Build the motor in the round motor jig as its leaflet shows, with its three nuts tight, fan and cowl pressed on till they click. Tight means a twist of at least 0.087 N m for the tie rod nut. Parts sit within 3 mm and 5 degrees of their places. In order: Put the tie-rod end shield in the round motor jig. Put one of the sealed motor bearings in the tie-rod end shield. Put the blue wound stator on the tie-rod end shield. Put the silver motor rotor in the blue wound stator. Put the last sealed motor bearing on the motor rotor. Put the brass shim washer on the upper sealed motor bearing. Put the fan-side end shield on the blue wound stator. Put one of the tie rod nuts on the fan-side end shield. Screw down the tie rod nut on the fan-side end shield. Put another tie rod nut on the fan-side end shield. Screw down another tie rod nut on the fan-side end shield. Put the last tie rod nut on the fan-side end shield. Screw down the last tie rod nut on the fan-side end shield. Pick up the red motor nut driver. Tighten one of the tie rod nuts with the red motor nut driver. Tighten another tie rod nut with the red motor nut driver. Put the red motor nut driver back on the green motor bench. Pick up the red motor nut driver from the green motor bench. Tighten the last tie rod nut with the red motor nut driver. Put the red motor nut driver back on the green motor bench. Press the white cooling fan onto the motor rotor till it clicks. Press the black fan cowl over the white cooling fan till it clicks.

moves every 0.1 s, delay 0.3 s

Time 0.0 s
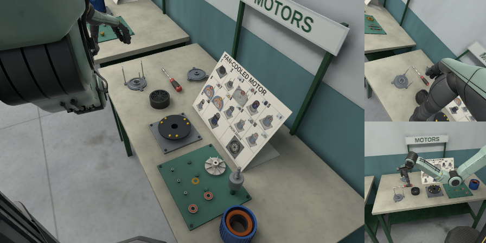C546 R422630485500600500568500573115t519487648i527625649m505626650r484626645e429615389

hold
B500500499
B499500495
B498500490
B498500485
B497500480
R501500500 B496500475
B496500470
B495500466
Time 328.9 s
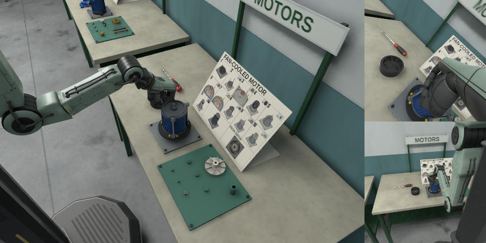C546 R476673444500600500570500571000t522542629i524569632m508554577r487551568e381628383

R501499501500466501500t500500499i500500499m500500507r500499506
R500499502500463501500m500500503r500499505
R500499502500465501500t500503500i500497500m499500505r500499505
R501500500500480501500t501505500i501495500
Ri501495500
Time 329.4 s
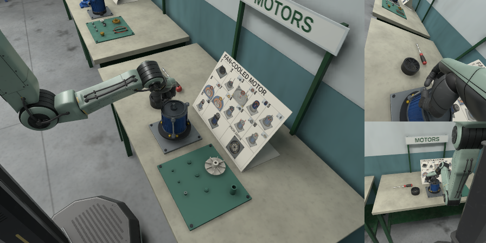C546 R476673444501600500514500599001t522542629i524571631m508553586r487549577e396627387

R499500500500501501500t501499500i501495500
R499500500500506500500t500501499i500498499
R499500500500520500500t501506496i501494496m500500498r500501497
R499500499500534500500t501511495i501491494m501500496r500500496
R499500498500537500500t502512494i502490494
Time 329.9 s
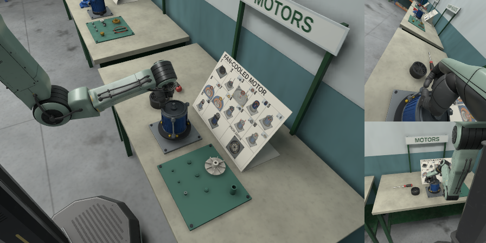C546 R476673444500600500500500600000t522543629i525567632m507553589r487548580e400626389

R499500499500535500500m500500496r500500497
R499500499500533499500i502489494m500500496r500500497
R499500500500530499500m500500496r500500497
R499500500500528499500m500500496r500500497
R499500500500526499500t501509495i502492495m500500498
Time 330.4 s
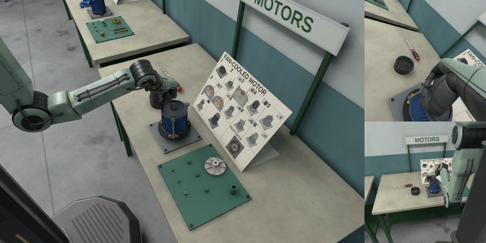C546 R476673444499600500559501580000t522544629i525567631m508553583r487549575e384628384

R499500500500515500500t500503499i500497499m500500501r500500501
Rt500499500i500501500
R499500501500499500500m500500502
R499500501500496500500t500498500i500502500
R500500500500487500500t500498500i499503500m500500502r500500501
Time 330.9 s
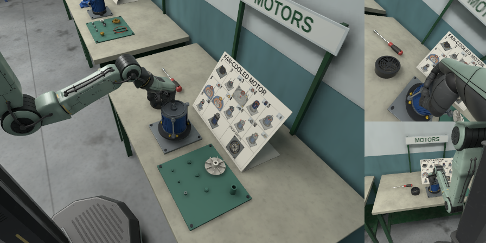C546 R476673443500600500583500556000t522544629i524567631m508553581r487548573e379628382

R501500500500477500500m500500503r500500503
R502500501500472500500r500500504
R502499501500469500500i500501499m500500503r500500504
R501500501500467500500m500500503r500500503
R500500501501465501500
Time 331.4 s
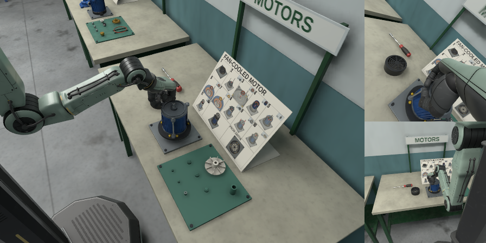C546 R476673444500600499562500578001t522542629i524571631m508553585r487548576e383628384

R500500501500463501500m500500503r500500501
R501499501500465501500t500503499i500498500
R501499501500480501500t500505499i500495500
Rt500505500
R498500500500501501500t500499500i500495500
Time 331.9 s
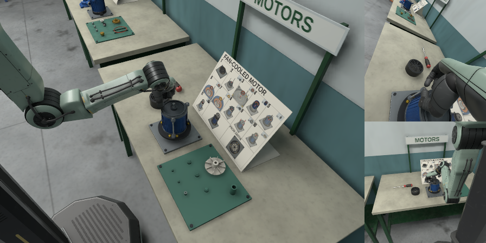C546 R476673444501600500501500600001t522542629i524571630m508552589r487548579e399626389

R499500500500507500500t500499500i500499500
R499500500500521500500t501504497i501496497m500500499r500500499
R500500499500533500500t502509496i502493495m500500496r500500496
R499500498500536500500t502512494i502490494
R499500498500535499500m500500496r500500496
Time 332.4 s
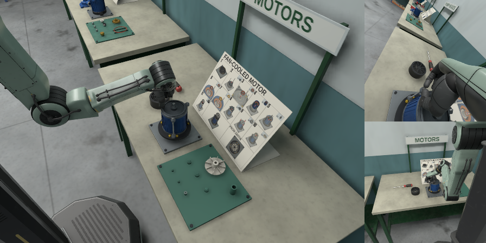C546 R476673444500600500511500599000t522543629i525567631m508552589r487548579e397627388

R499500499500533499500m500500496r500500497
R499500499500530500500m500500496r500500497
R499500499500528500500m500500496r500501497
R499500500500526499500t502512494m500500496r500501497
R499499500500516499500
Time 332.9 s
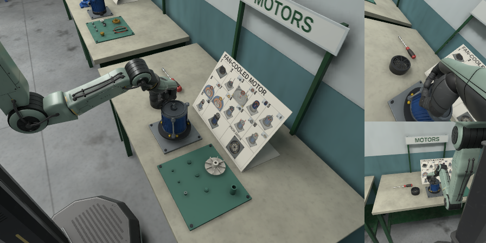C546 R476673444499600500568501574000t521544629i525567631m508553582r487548573e382628384

R499500500500506499500m500500497r500501497
R500500500
Rm500501498r500501498
Rt502509495i501492495
R500500500500499500500t501503499i501497499m500500501r500500501
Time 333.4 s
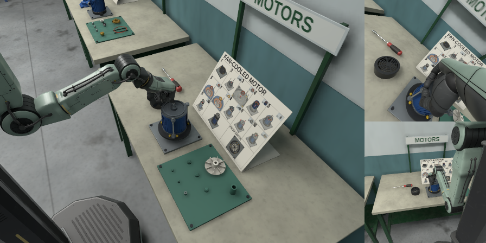C546 R476673443500600500584500554000t521544629i524567631m508553577r487550569e379628382

R500500500500498501500t500499500i500501500
R500500500500498501500
R500500500500496500500t500498500i500502500
R500500501500486499500t500497500i499503500m500499502r500499502
R500500501500477500500t501499500m500499507r500498506
R501500500500473500500m500500507r500499507
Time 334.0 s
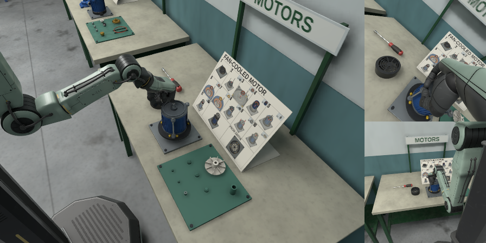C546 R476673443499600500582500557000t521543629i525568631m508553578r487550569e379628382

R501500501500470500500m499500508r500499507
R501500501500467501500m500500503
R501499501500465501500m500500503r500500503
R501499502500463501500m500501502
R500499502500465501500t500503499i500497499m500501503
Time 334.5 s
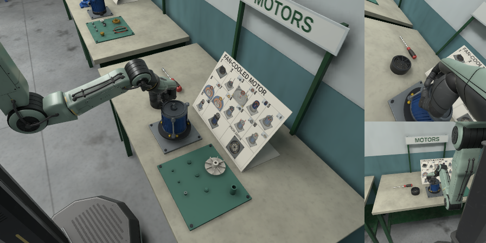C546 R476673444500600500547500588001t522542629i524571631m508552586r487548577e388628385

R500499500500480501500t501505499i501494499
R500500500
R499500500500501501500t500499500i500495500
R499500500500506500500t500502498i500498498m500500499
R499501500500520500500t501507496i501494496m500500497r500500497
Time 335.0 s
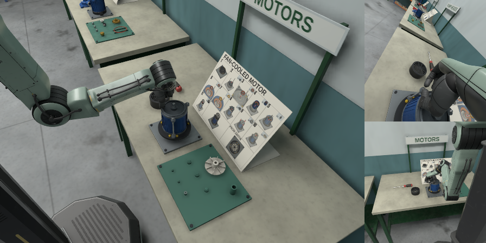C546 R476673444500600500496500600000t522544629i525568631m508553590r487548579e401626389

R499501499500534500500t502511494i502491494m500499496r500500496
R499500498500537500500t502512494m500500496
R499500499500535500500i502490495m500500496r500500497
R499500499500533499500m500500496r500500497
R499500499500530499500m500500496r500500497
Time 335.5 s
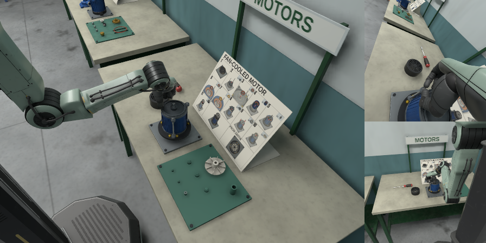C546 R476673444499600500531500595000t521543629i525567630m508552587r487549576e390628386

R498500500500528499500t504512494m500500496r500501497
R498500500500526499500t503509496i501493496m500500498r500500498
R499500500500515499500t501503499i500497499m500500501r500500501
R499500500t500499500i500500499m500500503
R499500500500499500500i500501500
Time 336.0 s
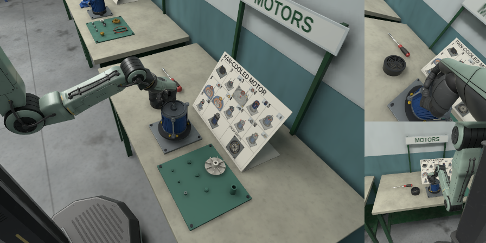C546 R476673443500600500578500562000t520544629i525567631m508553580r487549572e379628382

R499500500500496500500t500498500m500500501
R500500500500487500500t500498500i500501500
R501500501500477500500i500502500
R501500501500472500500
R501499501500469500500t502500500i500502500m500500503r500500503
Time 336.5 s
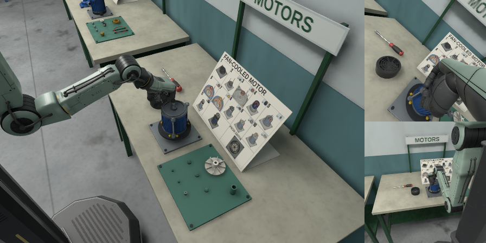C546 R476673443500600500580500560000t520543629i525568631m508553583r487549573e379628382

R501499501500467501500m500500505r500500505
R501500501500466501500m499500505
R501500501500463501500t501500500m499500504r500500503
R500499501500465501500t501503500i500498500r500500502
R501499501500480501500t501505500i500495500
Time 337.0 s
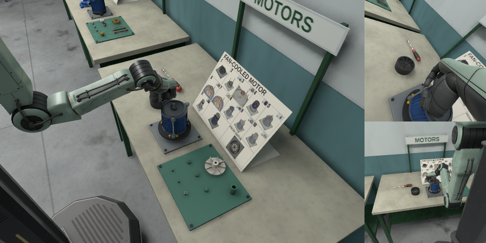C546 R476673444500600500534500594000t521542629i525570631m508552586r487549577e392628386

Ri500495500
R499500500500501500500t500499500i500495500
R499500500500506500500t500501499i500499499
R499500500500520500500t501505497i501495497m500500499r500500498
R499501499499534500500t502510495i502492494m500500496r500500496
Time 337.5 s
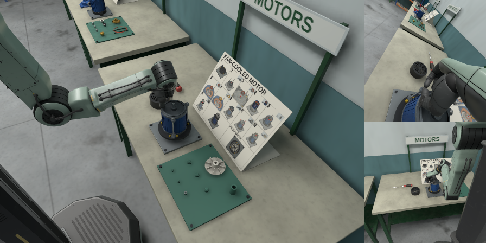C546 R476673444500600500496500600000t522544630i524567631m508552589r487549579e401626389

R499500498500537500500t502512494i502490494
R499500498500535500500m500500496r500500497
R499500499500533499500t502512494i502489494m500500496r500500497
R499500499500530499500r500500497
R499500499500528499500m500500496r500500497
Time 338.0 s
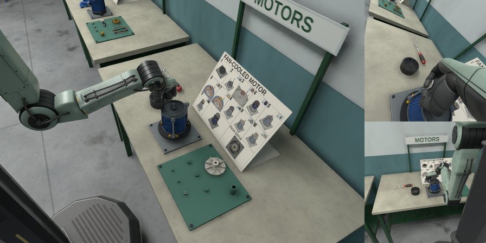C546 R476673444499600500543501590000t521544629i525567631m508552585r487549576e387628385

R499500500500526499500t502509495i502492495
R499500500500516499500t501503499i501497499m500500501r500500501
Rt500499500i500501500
R499500501500501500500
Rt500498500
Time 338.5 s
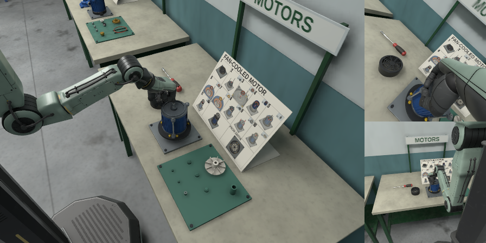C546 R476673443500600500583500556000t521544629i525567631m508552580r487549572e379628382

Rt500498500i499503500m500500502r500500501
Rm500500503r500500504
Rt501500499r500500505
Rm500500503
Rm500500503r500500502
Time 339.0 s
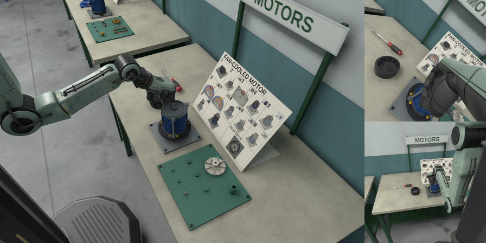C546 R476673444500600500584500555000t521542629i524569631m508552583r487549574e379628382

Ri500500499r500500501
Rm500500503
Rr500500501
R501498499t500498500i500502500
R501490499
R501480496t500498500
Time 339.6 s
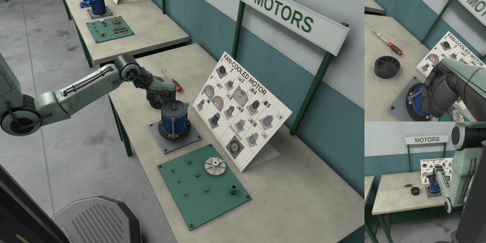C546 R476673443500600500584500555000t522542628i524571630m508552589r487549579e379628382

R506476480500498500500
R511479463500496501500
R515491452500496501500
R516503449500495500500
R517511447500495500500
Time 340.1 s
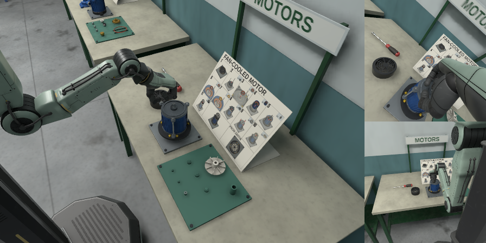C546 R479664435500600500582500557003t522540629i524573631m508552589r487549580e380628382

R517515445499495500500
R517518445499495500500
R517519445499495500500
R517519444499495500500
R518519444499495500500
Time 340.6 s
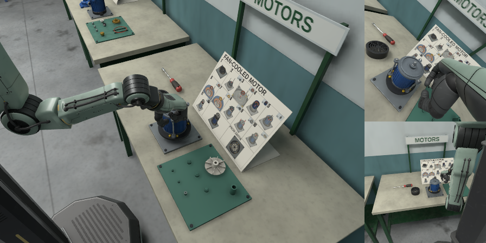C546 R488669406500600501576499565003t522540629i524573631m508552589r487549580e384628382

R517519445499495500500
R517519446499495500500
R516518449499496500500
R514516453498496500500
R511512463498497500500
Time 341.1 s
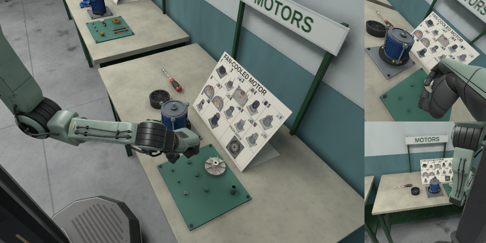C546 R497680375500600501569499572003t522540629i524573631m508552590r487549580e399626376

R508508475499498500500
R504504488
hold
hold
hold
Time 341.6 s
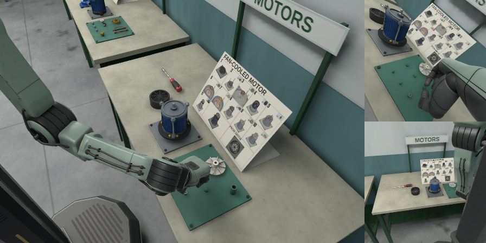C546 R503686357500600501565500576003t522540629i524573631m508552590r487549580e410623368

R500500500
R500504500
R498513501500499500500
R496523504
R495531505500498500500
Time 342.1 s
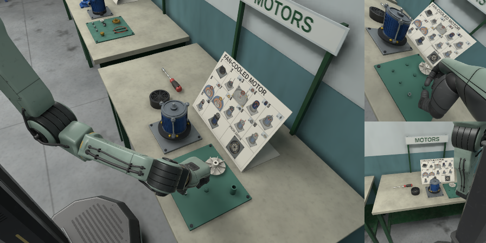C546 R503687357500600500565500576003t522540629i524573631m508552590r487549580e410623368

R495533505
R496526504
R497518502500499500500
R499513501
R500509500
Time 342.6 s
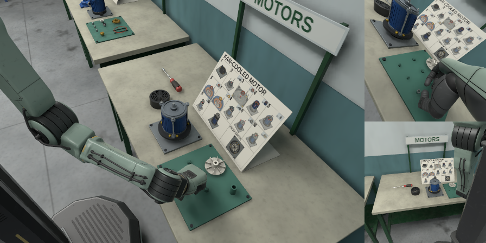C546 R501702360499600500563500577003t522540629i524573631m508552590r487549580e410622368

R500505500
R500501500
hold
hold
Rt500503500i500497500
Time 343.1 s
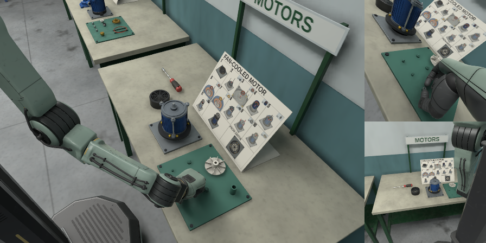C546 R500706360499600500563500578003t522540629i524573631m508552590r487549580e412622367

Rt500506500i500495500
Rt500505500
Rt500504500i501495500
Rt500503500i501495500
Rt500499499i500499499
Rt501503497i501497497m500500498r500500498
Rt501506496i501494496m500500496r500500496
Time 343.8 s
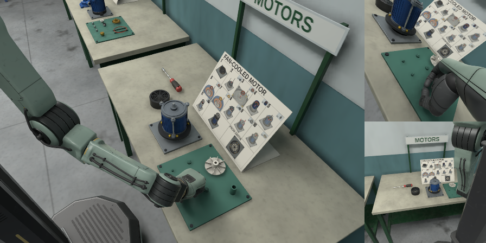C546 R500706360500600500563500578000t522545629i525568632m508552589r487549580e412622367

hold
Rt501507497m500500496r500500496
R500498500i501493497m500500496r500500497
R500494500t501508497m500500496r500500497
R500490500m500500496r500501497
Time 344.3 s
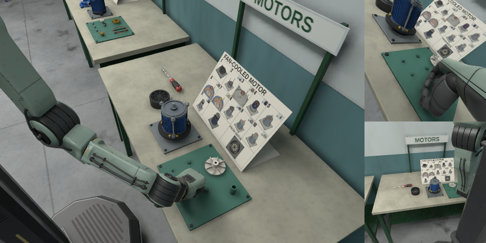C546 R500706360499600500563500578000t522544628i525567631m508552585r487549575e412622367

R500487500
R500483500m500500496r500501497
R499477500
R500474500m500501497r500501497
R500477500
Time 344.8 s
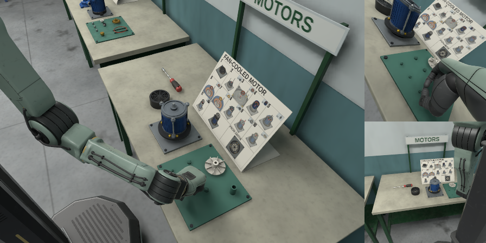C546 R500700360500600500563500578000t522545629i524567631m508552580r487550571e410623368

R500484500500500500500
R500493500m500501499r500501499
hold
hold
hold
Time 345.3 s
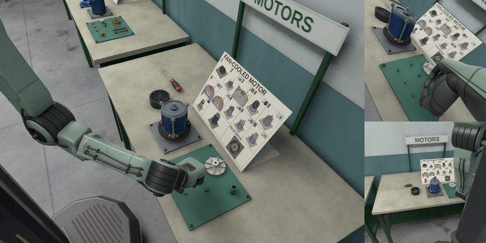C546 R500690360500600500563500578000t522545629i524567631m508553576r487551568e408623369

R500495510500503500500
R501491522500506500500
R501486536500510500500
R501482546500513500500
R501479552500515500500
R501477555500516500500
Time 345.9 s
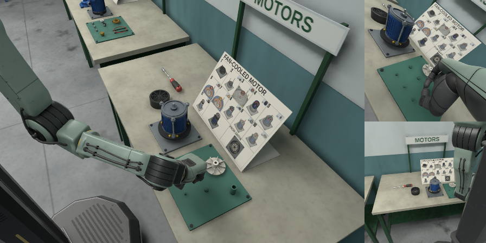C546 R501687366500600500568500573000t522545629i524567631m508554576r487552568e403625373

R501477557500516499500
R501477557501516499500
R501478555501516500500
R501478554501516500500
R501481554501516500500
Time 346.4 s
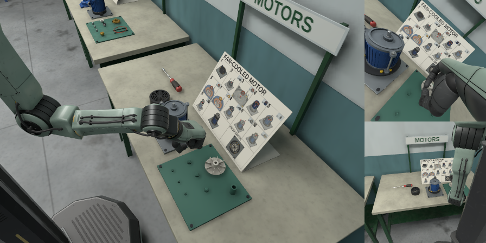C546 R501675396499600499586501551000t522545629i524567631m508554576r487552568e392628382

R502484554501516499500
R502487553501515499500
R501488551501514500500
R501491541501512500500
R501494529501508500500
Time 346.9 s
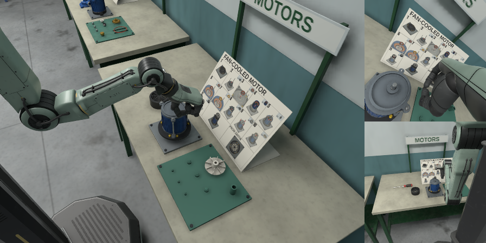C546 R502665426500600499598500522000t522545629i524567631m508554576r487552568e395627388

R501496516501504500500
hold
R500500500500500500500
hold
hold
